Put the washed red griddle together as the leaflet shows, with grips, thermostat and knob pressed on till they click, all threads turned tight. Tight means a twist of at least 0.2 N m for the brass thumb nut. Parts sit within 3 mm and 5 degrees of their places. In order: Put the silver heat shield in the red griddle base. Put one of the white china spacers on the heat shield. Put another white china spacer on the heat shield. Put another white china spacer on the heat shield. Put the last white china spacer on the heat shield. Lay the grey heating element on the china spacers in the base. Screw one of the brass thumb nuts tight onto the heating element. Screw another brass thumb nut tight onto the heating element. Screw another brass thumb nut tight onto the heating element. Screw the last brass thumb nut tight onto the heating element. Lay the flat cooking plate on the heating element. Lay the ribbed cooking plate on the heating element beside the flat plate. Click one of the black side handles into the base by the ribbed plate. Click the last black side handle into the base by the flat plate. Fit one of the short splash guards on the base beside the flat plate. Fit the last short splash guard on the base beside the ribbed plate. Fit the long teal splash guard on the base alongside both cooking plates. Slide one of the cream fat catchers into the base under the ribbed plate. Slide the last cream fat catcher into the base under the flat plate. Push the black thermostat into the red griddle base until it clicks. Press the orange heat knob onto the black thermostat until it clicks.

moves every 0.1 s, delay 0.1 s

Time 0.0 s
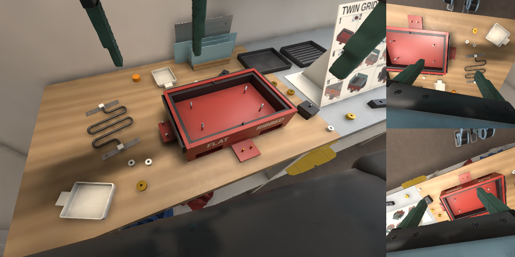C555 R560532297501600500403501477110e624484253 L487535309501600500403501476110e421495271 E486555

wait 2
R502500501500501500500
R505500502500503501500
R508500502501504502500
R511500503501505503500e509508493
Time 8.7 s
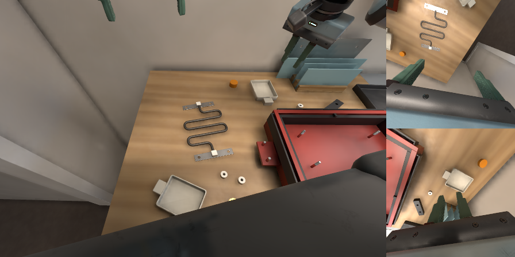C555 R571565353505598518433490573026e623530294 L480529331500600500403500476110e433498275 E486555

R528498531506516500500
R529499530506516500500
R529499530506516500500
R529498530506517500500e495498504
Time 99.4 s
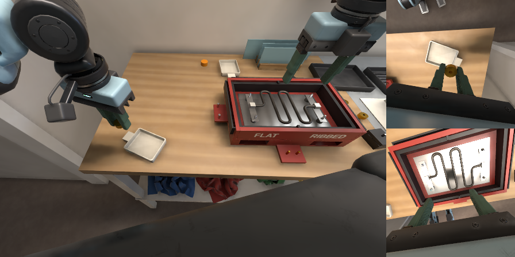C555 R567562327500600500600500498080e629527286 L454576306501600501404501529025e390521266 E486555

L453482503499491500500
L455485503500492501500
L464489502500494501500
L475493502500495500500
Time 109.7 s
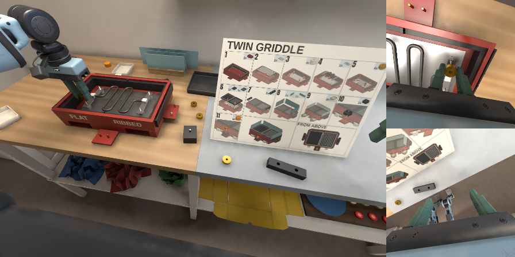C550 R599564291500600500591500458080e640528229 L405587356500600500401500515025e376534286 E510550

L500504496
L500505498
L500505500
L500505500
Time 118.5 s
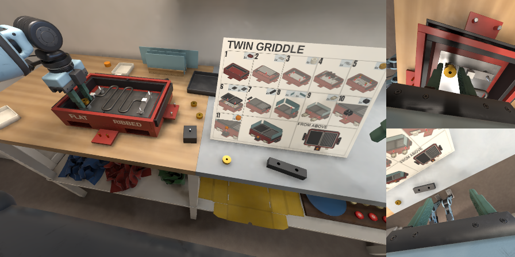C550 R599563291500600500591500458080e640529229 L405592355500600499501501600033e375538285 E510550

L500501500500445501500e500500500
L500500500500446501500
L500500500500446500500
L500500500500445500500e500497500
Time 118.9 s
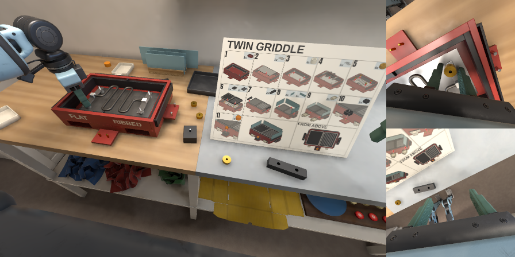C550 R599563291500600500591500458080e640528229 L405592355500600499427501568033e375537285 E510550

L500500500500445500500
L500500500500445500500
L500500500500445500500
L500500500500445501500e501496501
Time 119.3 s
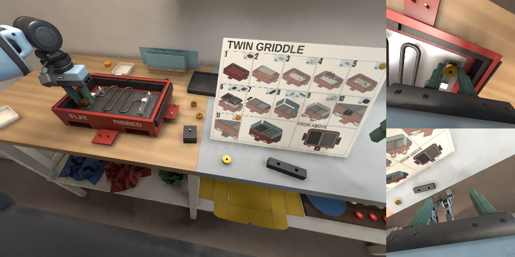C550 R599563291500600500591500458080e640528229 L405592355501600499400501492033e375537285 E510550

L500500500499445501500
L500500501500445500500
L500501500500445500500
L500500500500444500500e499498499
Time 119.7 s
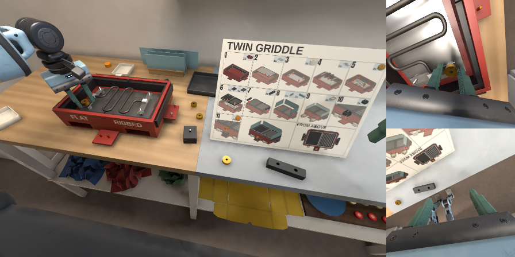C550 R599564291499600500591500458080e640529229 L405593355500600499431499427033e375537285 E510550

L500500500500445501500
L500499500500446501500
L500499500500445500500
L500501500500445500500e500497500
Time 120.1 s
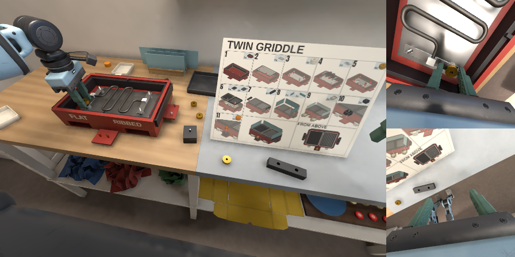C550 R599563291500600500591500458080e640528229 L405592355501600499519499402033e375536285 E510550

L500501500500453501488
L500499500500491501500
L500501499500533500500
L499500501500552499495
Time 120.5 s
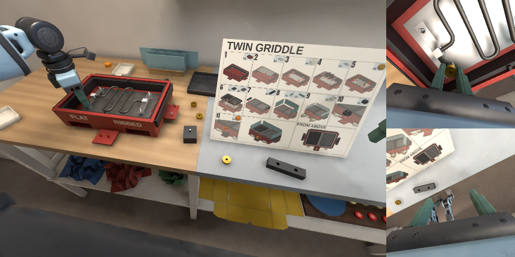C550 R599564291499600500591500458080e639529229 L405593355500600499552499415024e375536285 E510550

L499500501500555499500e500498500
L499500501501555499500
L499500501501555500500
L499500501500556500500
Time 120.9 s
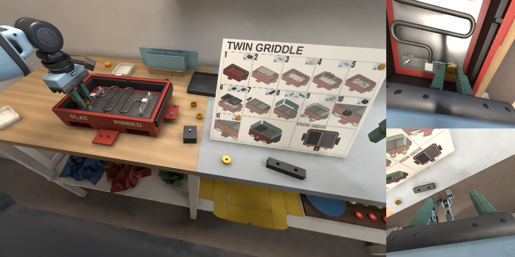C550 R599564291500600500591500458080e640529229 L405593355501600499472499404024e375536285 E510550

L499500501500552499500
L499500502500532499500e500499500
L499500502500511500500
L499500502501502500500
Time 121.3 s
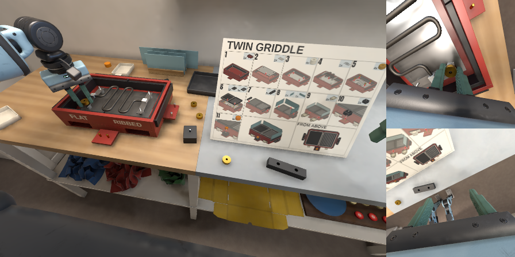C550 R599563291500600500591500458080e639528229 L405592355501600498423500436023e375537285 E510550

hold
L499500502501504500500
L499500502501523500500
L499500502501543500500
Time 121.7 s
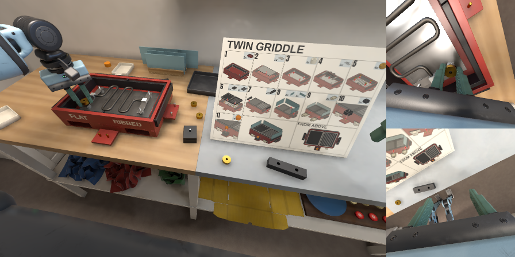C550 R599563291500600500591500458080e639528229 L405592355501600499418500443023e375536285 E510550

L499500502501553499500e500498500
L500500502501555499500
L500500502501555499500
L500500502500555499500
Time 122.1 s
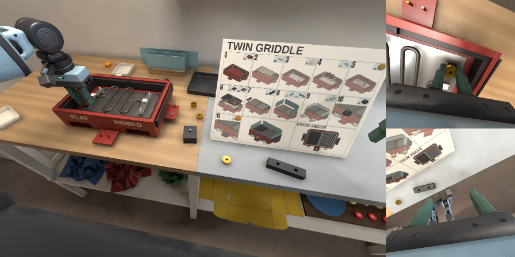C550 R599564291499600500591501458080e640529229 L405593355500600499400500507023e375537285 E510550

L500500502500555499500e500500500
L500500502500556499500
L500500502500556499500
L500500501500555499500e499499498
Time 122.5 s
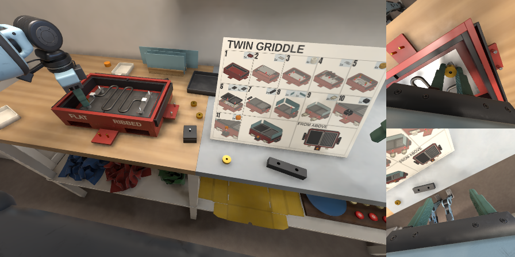C550 R599563291500600500591500458080e640528229 L405592355500600499447501585023e375537285 E510550

L500500501500555499500
L500500501500555499500
L500500501500555499500e500499500
L500500501500555499500
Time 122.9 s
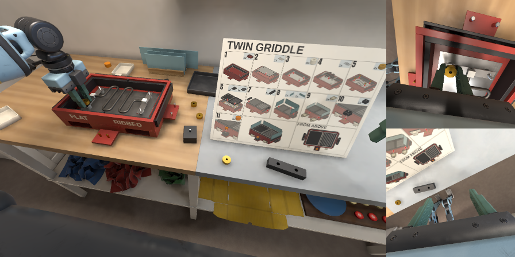C550 R599564291500600500591500458080e640528229 L405593355500600499528501596023e375538285 E510550

L500500501500555499500
L500500501500555499500
L500500501500555499500e500498500
L500500501500547499510
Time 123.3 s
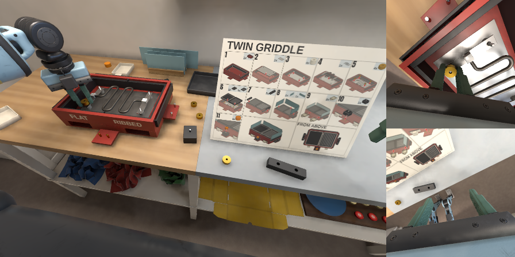C550 R599564291500600500591500458080e640529229 L405593355500600499585501553023e375538285 E510550

L500500501500508499500
L500500500500468500500
L500500499500449501500
L500500499500445501500e500498500
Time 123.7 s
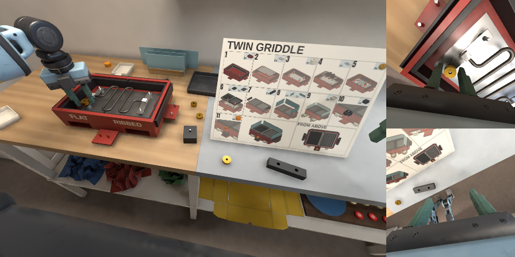C550 R599564291500600500591500458080e640528229 L405592355500600499588500548033e375538285 E510550

L500500500500444500500
L500500500500444500500
L500500500500445500500e500498500
L500500500500446501500
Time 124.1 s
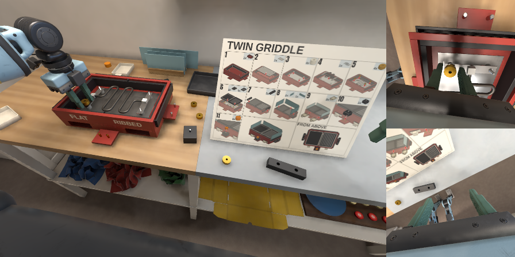C550 R599564291500600500591500458080e640529229 L405593355501600499532501595033e375538285 E510550

L500500500500445501500
L500501500500444500500
L500500500500445500500e499498499
L500500500500446500500
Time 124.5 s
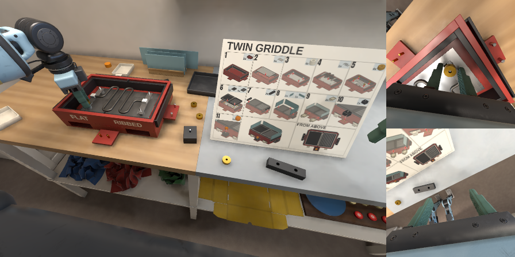C550 R599564291500600500591500458080e640529229 L405593355501600499442501581033e375538285 E510550

L501499500500446501500
L500499500500445501500e501497501
L500501500500445500500
L500500500500445500500
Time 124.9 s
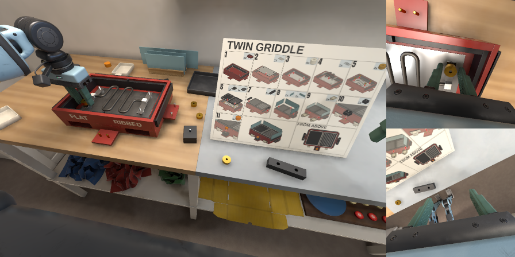C550 R599564291500600500591500458080e640529229 L405593355500600499401500512033e375537285 E510550

L500501500500445500500
L500500500500446500500e499498499
L500500500500445500500
L500499500500445501500
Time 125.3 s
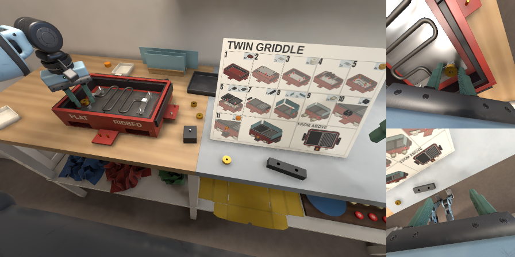C550 R599563291500600500591500458080e640528229 L405592355501600499424500434033e375536285 E510550

L500499500500445501500e501498501
L500500500500445500500
L500500500500445500500
L499501500500445500500e499498499
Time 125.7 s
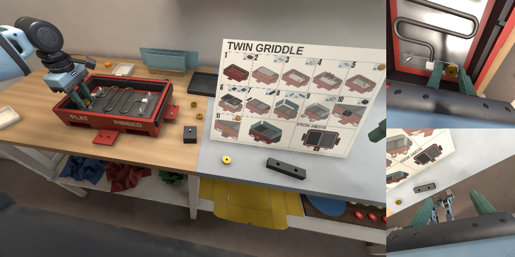C550 R599564291499600500591500458080e640529229 L405593355500600499498499400033e375537285 E510550

L500500500500445501500
L500500500500452501487
L500500500500491500500
L500500500500533499500
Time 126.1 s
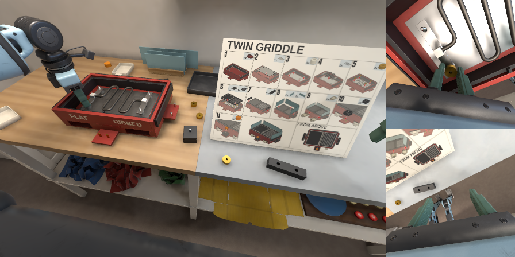C550 R599563291500600500591500458080e640528229 L405592355500600499563499422025e375536285 E510550

L499500501500551499500e500498500
L499500501500551500500
L499500501500533500493
L499500501500512500504
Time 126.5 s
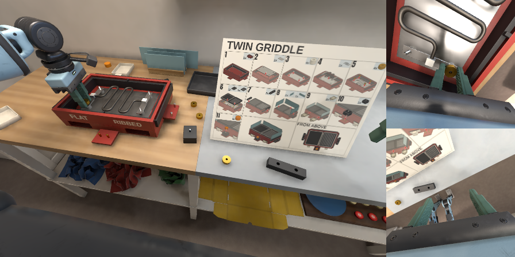C550 R599564291500600500591500458080e639528229 L405593355500600499500499400025e375536285 E510550

hold
hold
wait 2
L499500501500523500500
L499500501500547499500
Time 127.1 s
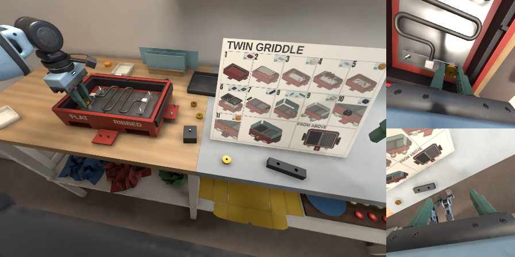C550 R599564291500600500591500458080e640528229 L405593355500600499491499400025e375536285 E510550

L499500501500555499500e500499500
L499500501501555499500
L499500501501556500500
L499500502500556500500
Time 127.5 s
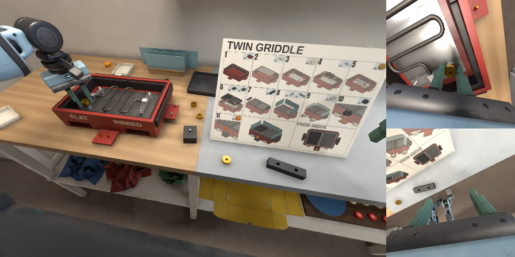C550 R599564291500600500591500458080e640529229 L405593355501600499421500439025e375537285 E510550

L500500502500555499500e501497501
L500500502501555499500
L500500502501555499500
L500500501501556499500
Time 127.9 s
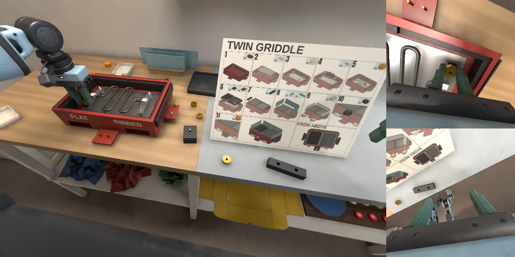C550 R599564291500600500591500458080e640529229 L405593355500600499401501517025e375537285 E510550

L500500501500556499500
L500500501500556499500e500499500
L500500501500556499500
L500499501500555499500
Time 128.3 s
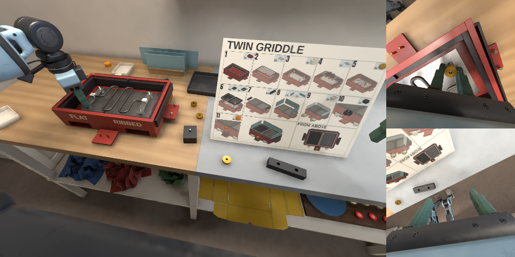C550 R599563291500600500591500458080e640528229 L405592355500600499447501585025e375537285 E510550

L500499501500556499500e500500500
L500499501500556499500
L500499501500555499500
L500499501500555499500e500499500
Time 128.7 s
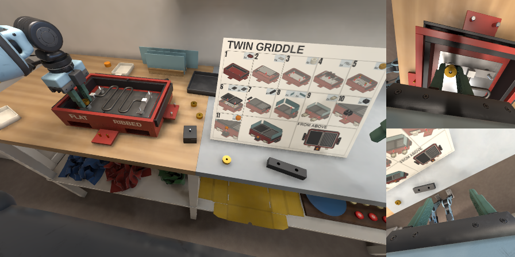C550 R599563291500600500591500458080e640528229 L405592355500600499518501598025e375538285 E510550

L500499501500555499500
L500499501500555499500
L500499501501555499500e500498500
L500499501501547499510
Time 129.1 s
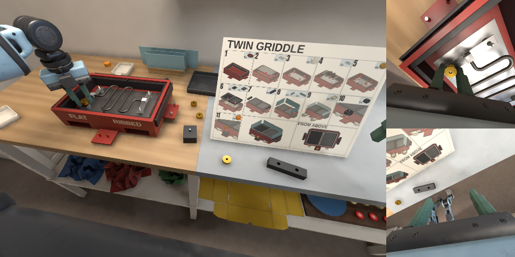C550 R599563291500600500591500458080e639528229 L405592355500600498585501553025e375538285 E510550

L500499501501509500508
L500500500500467501500
L500500500500449500500
L500500500500446500500e500497500
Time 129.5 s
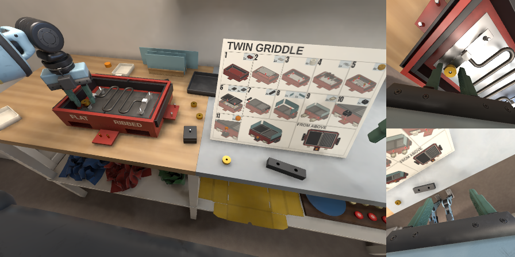C550 R599564291499600500591500458080e640529229 L405593355500600499587500549035e375538285 E510550

L500500500500445501500
L500500500500444501500
L500501500500445500500
L500500500500445500500e499498499
